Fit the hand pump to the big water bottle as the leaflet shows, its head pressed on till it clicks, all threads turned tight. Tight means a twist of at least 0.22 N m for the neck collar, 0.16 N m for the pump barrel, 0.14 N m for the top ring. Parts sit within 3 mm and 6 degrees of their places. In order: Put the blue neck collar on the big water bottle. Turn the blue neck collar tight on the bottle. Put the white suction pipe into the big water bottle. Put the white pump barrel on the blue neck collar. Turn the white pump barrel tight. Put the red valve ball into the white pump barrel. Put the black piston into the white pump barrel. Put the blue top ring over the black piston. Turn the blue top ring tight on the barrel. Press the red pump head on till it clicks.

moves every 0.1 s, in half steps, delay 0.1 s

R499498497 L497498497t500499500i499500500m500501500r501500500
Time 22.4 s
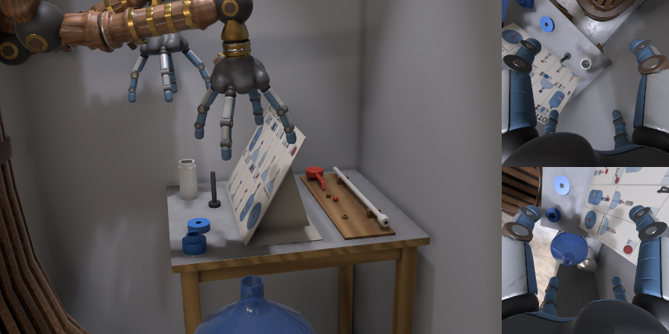C518 R492579546504600508594499466195t500390679i609500679m500609679r391500679e386517550 L441570631508599492401508492195t500610679i610500679m500390679r390500679e337533624

R510492492 L500492496500496500500t500494500i494500500m500506500r506500500
R527484484 L501480494498490499500t500488500i488500500m500512500r512500500
R547476475 L512474479490470498500t500489500i488500500m500512500r512500500
R565468469 L526474459482440496500t500491500i489500500m500511500r511500500
R571464465 L538484443476422500500t500494500i489500500m500511500r511500500
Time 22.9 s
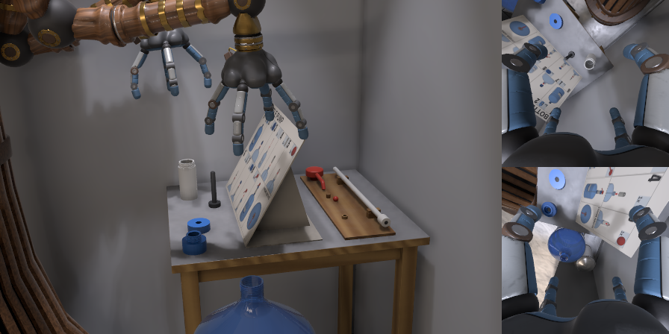C518 R503575541503600508594499466195t500390679i609500679m500609679r391500679e397513551 L444565626513598488406508466172t500597679i596500679m500404679r404500679e340534620

R571464465 L545496431473418501500t500495500i489500500m500511500r511500500
R569464466e575462500 L548504425472420503500t500495500i489500500m500511500r511500500
R571462465e579456497 L554510417470422504500t500493500i489500500m500511500r511500500
R576460465 L560518409467424505500t500492500i489500500m500511500r511500500
R579460462 L562524403469432505500t500491500i488500500m500512500r512500500
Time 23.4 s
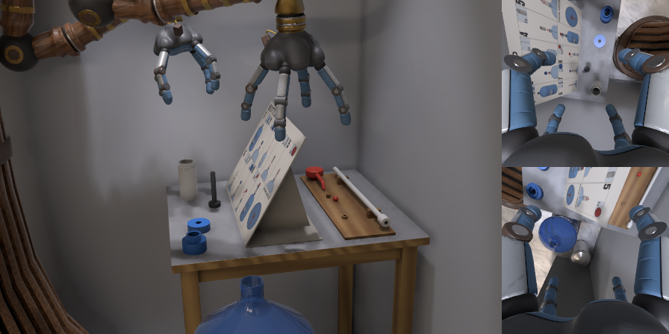C518 R524565532503600508594500466195t500390679i609500679m500609679r391500679e420502550 L460567605523594475457487410146t500586679i579500679m500421679r421500679e346536613

R580458460 L565526402472442507500t500491500i488500500m500512500r512500500
R582458461 L565530402475452506500t500491500i488500500m500512500r512500500
R582458461 L564532400479462503500t500491500i488500500m500512500r512500500
R580458460e581436458 L564532400483470503500t500491500i488500500m500512500r512500500
R578458461e579434453 L562532403488478503500t500490500i488500500m500512500r512500500
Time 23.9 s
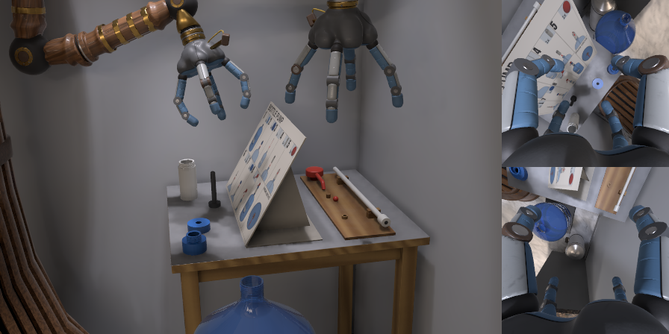C518 R546555523503600508594500466195t500390679i609500679m500609679r391500679e439491542 L478575580530590468498467406117t500574679i563500679m500437679r437500679e355537610

R574460464e574438446 L557532410491486500500t500488500i488500500m500512500r512500500
R565464469e564442444 L550528420494492499500t500488500i494500500m500506500r506500500
R549470474 L538520438496496498500t500488500i494500500m500506500r506500500
R533480482 L524514458t500487500i496500500m500504500r504500500
R512488492 L509508480t500494499i490500498m500509498r509500498
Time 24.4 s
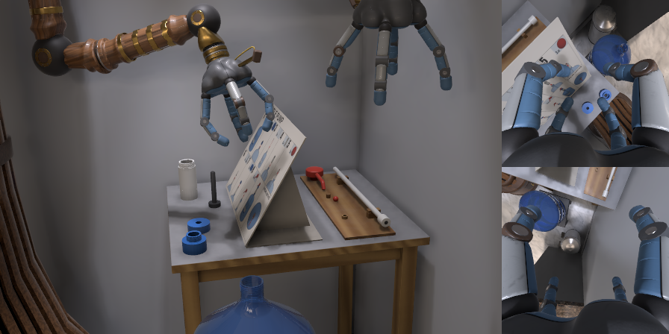C518 R564546514503600508594500466195t500390679i609500679m500609679r391500679e457474529 L493582559531589466510461408086t500556679i550500679m500450679r450500679e369538608

Lt500480493i469500488m500531488r531500488
R495498502 Lt500498499i498500499m500502499r502500499
Lt500486496i487500495m500514495r514500495
Lt500507504i517500506m500483506r483500506
hold
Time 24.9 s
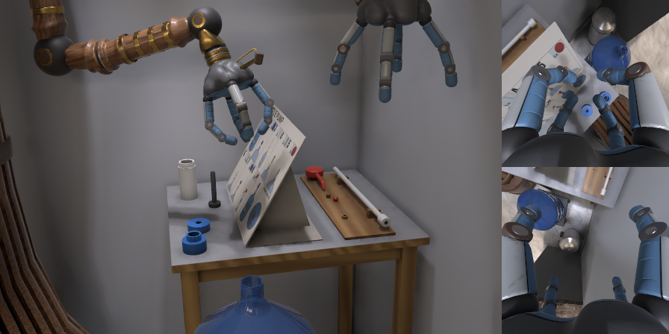C518 R565545514504600508594499466195t500390679i609500679m500609679r391500679e459472527 L494583558532588465509461409054t500540676i534500674m500466674r466500674e371538607

R495500497 L497498497t500508503
hold
hold
R496496498
hold
hold
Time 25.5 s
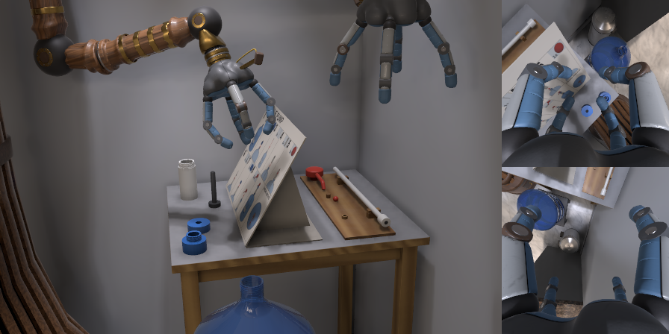C518 R565545514504600508594499466195t500390679i609500679m500609679r391500679e459473527 L494583558532588465509461408075t500548679i547500679m500452679r452500679e371538607

B501499497
B503498488
B506496475
B510494463
B513492453
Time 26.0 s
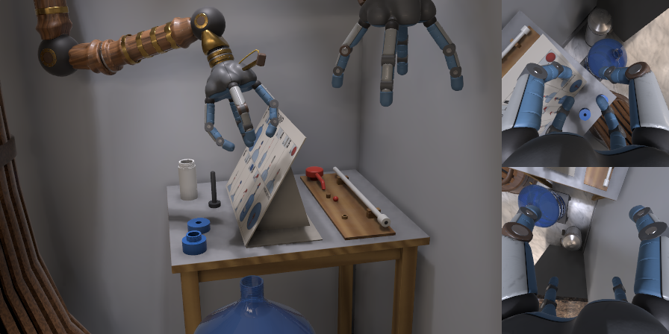C518 R564545497505600507591499459195t500390679i609500679m500609679r391500679e460473517 L496583546530588463502460408075t500548679i547500679m500452679r452500679e378538604

B515490445
B516489437
B518488431
B519487427
B519487426
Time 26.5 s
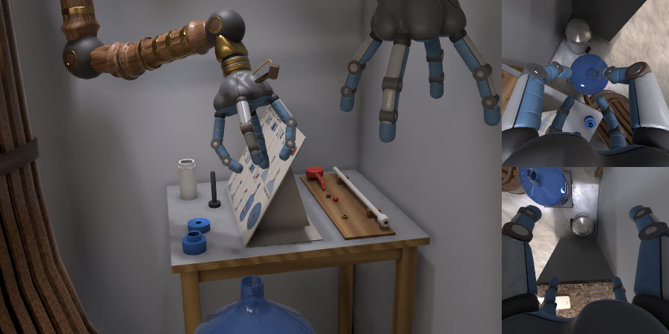C518 R554545437506600506578499438195t500390679i609500679m500609679r391500679e457473483 L500583501519588457479461410075t500548679i547500679m500452679r452500679e399538587

B518487426
B518487429
B517488433
B516490440
B513491448
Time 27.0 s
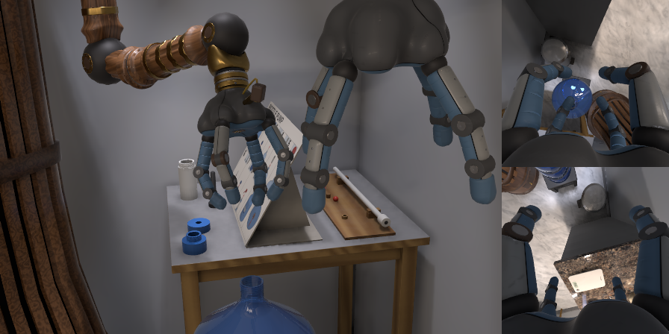C518 R525545378508600505559499419195t500390679i609500679m500609679r391500679e444473449 L490583454507588454456461419075t500548679i547500679m500452679r452500679e416538564

B511493458
B508495469
B505497480
hold
hold
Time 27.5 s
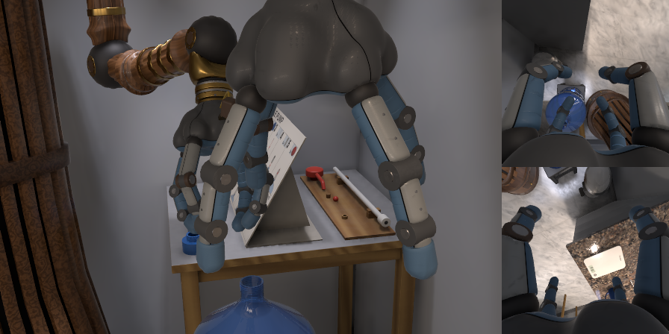C518 R510545357509600504550499414195t500390679i609500679m500609679r391500679e437473437 L483583437502588453448461424075t500548679i547500679m500452679r452500679e420538555

hold
hold
hold
hold
hold
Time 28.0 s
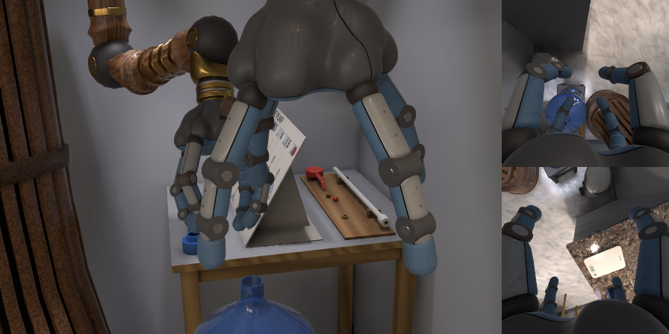C518 R511545358508600504550499414195t500390679i609500679m500609679r391500679e437473436 L484583438502588453448461424075t500548679i547500679m500452679r452500679e421538554

hold
hold
hold
R496502501 L498504501
R496516501e499512488 L498516501e507518494
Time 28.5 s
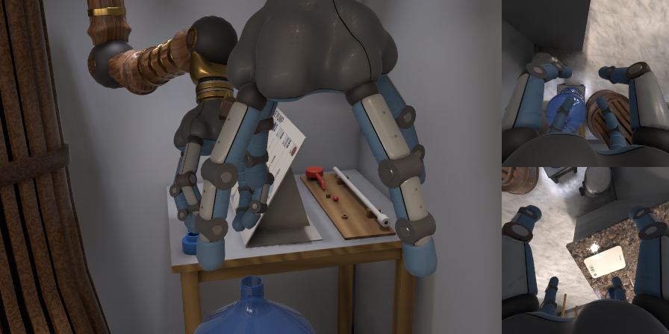C518 R510545358508600504550499414195t500390679i609500679m500609679r391500679e437473436 L483583438502588453448461424075t500548679i547500679m500452679r452500679e421538554

R496530501e499528488 L498530501e505536495
R496536501e499536490 L498536501e505542495
R498530501e499528490 L500530500e505534495
R499516502e499514490 L498518501e505520495
hold
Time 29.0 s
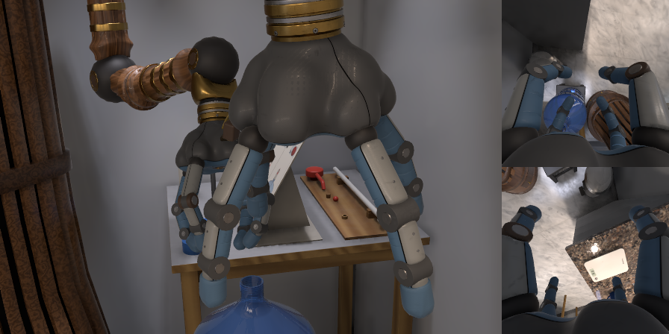C518 R511554358508600504550499414195t500390679i609500679m500609679r391500679e437481436 L484592438502588453448461424075t500548679i547500679m500452679r452500679e421547554

L494498502
L496498501
hold
hold
R496500501 L494500508495498497500
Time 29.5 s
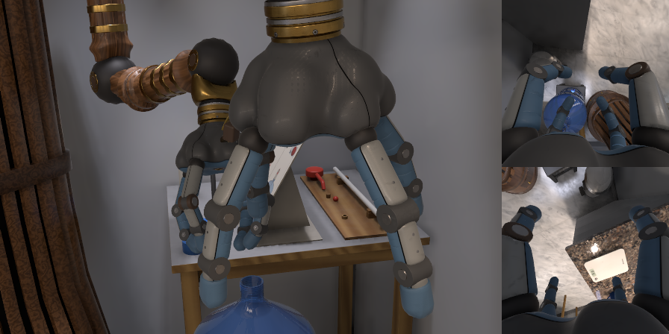C518 R511554358508600504550499414195t500390679i609500679m500609679r391500679e437481436 L484591438502588453448461424075t500548679i547500679m500452679r452500679e421547554

L485498521490496492500
L475500538482494488500
L469506554477494485500
L465510565475492482500
L463512572474490480500
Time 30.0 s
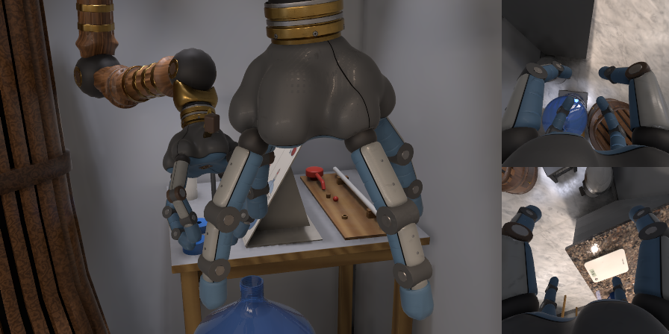C518 R510554358508600504550499414195t500390679i609500679m500609679r391500679e437481436 L478592449515578439447454428075t500548679i548500679m500452679r452500679e403545574

L463516580475490482500
L465520586477492483500
L463524595483492484500
L462528607488492487500e445440597
L466532613497496490500e464442592
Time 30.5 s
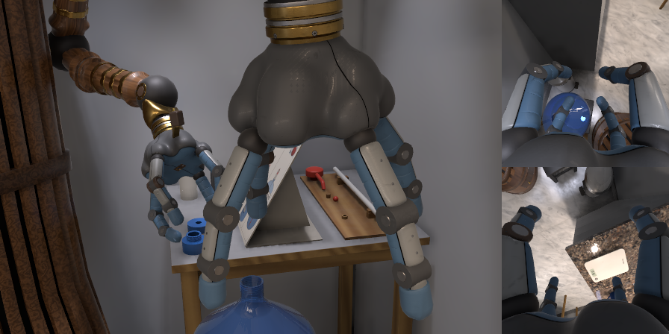C518 R510554358508600504550499414195t500390679i609500679m500609679r391500679e437481436 L469597470530564429446450432075t500548679i548500679m500452679r452500679e383534595

L470536613507498494500e474448575
L473538610512498499500e479454561
L477540608515498502500e482458550
L481542607522500506500e483466536
L484544605529502509500e485476521
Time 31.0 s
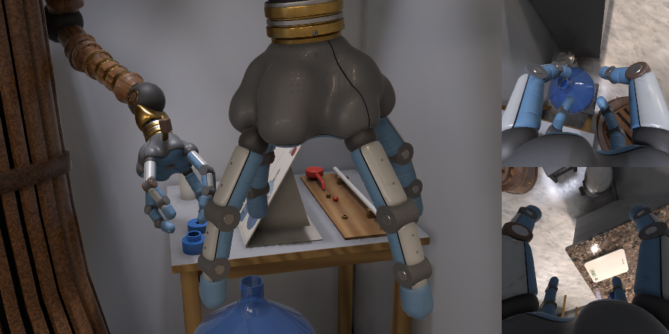C518 R511554358508600504550499414195t500390679i609500679m500609679r391500679e437481436 L461609504531571437446459426075t500548679i548500679m500452679r452500679e374517619

L490546604539502515500e488492503
L494548603546504519500e499510488
L499550598554506523500e519528476
L502552593559506526500e539544467
L505552581556506524500e553554459
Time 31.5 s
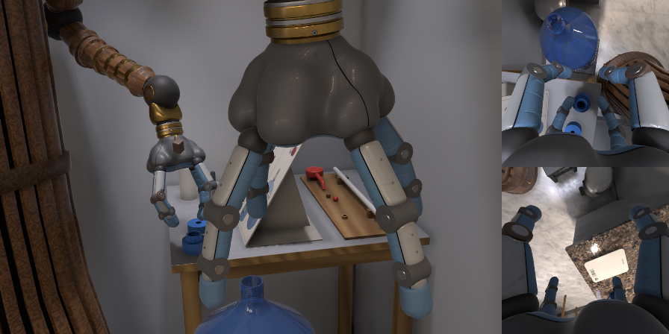C518 R510554358508600504550499414195t500390679i609500679m500609679r391500679e437481436 L459622531516594468448481417075t500548679i548500679m500452679r452500679e374517619

L507548566549506522500e559556456
L505534542535504516500e546542463
L503520518521500509500e530526473
L500508506
L498500501
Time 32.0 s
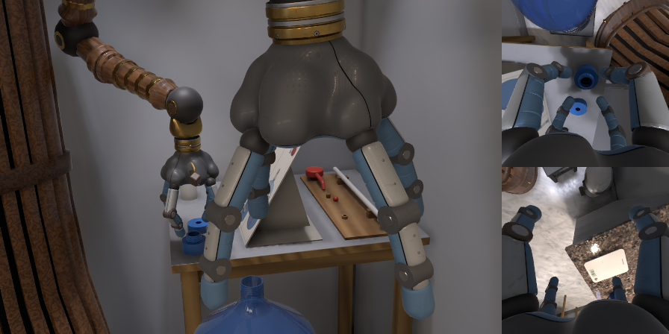C518 R511554358508600504550499414195t500390679i609500679m500609679r391500679e437481436 L460632545500600499446499416075t500548679i548500679m500452679r452500679e385527611

hold
L498500499
L498502499
L496512499
L494526502502500499500
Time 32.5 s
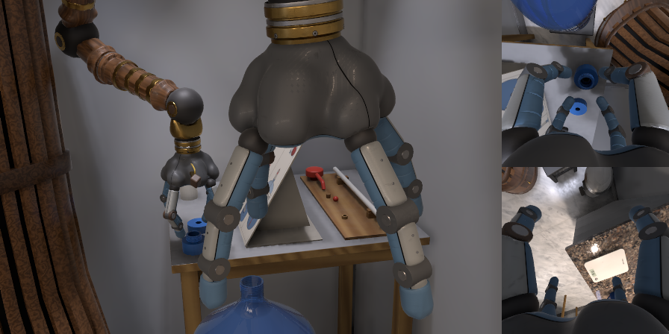C518 R511554358508600504550499414195t500390679i609500679m500609679r391500679e437481436 L460633545500600500446500416075t500548679i548500679m500452679r452500679e386528610

L494534502
L496536501
L498532499
L498524499
L496518501
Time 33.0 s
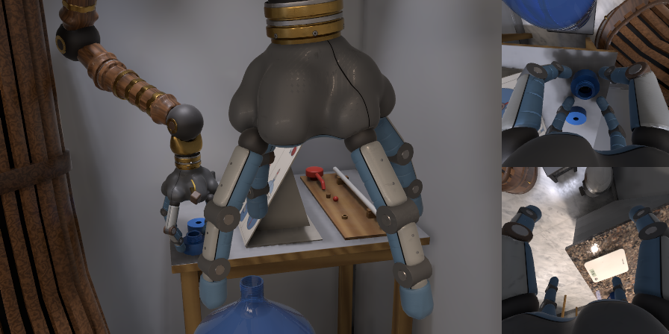C518 R511554358508600504550499414195t500390679i609500679m500609679r391500679e437481436 L459643545500600501446501416075t500548679i548500679m500452679r452500679e387530607

L498512501
L498506501
hold
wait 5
L498496499
hold
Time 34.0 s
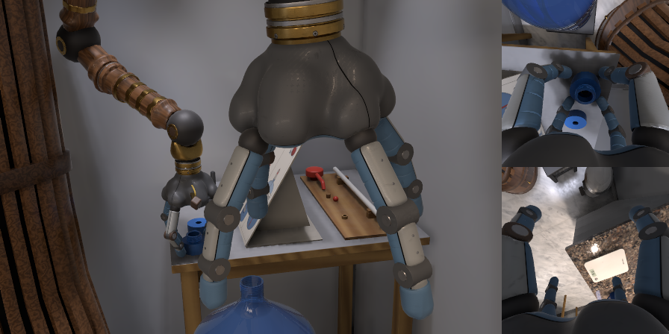C518 R511554358508600504550499414195t500390679i609500679m500609679r391500679e437481436 L459645546500600501446501416075t500548679i548500679m500452679r452500679e387530607

L496498501
L496500501
Lt500495500i495500500m500505500r505500500
L498498501500502500500e509502504
Lt500495500i495500500m500505500r505500500
